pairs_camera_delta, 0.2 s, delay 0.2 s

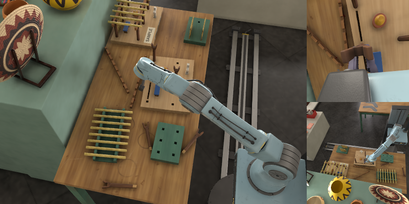R -21 -156 1487, 8 -5 100, 99 11 -7, 15. Base. Camera 1294, 0 -53 -85

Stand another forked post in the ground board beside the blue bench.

position x=+0 y=+4 z=+6 grip=-15 | base forward=+0 left=+0 turn_left=+0.0
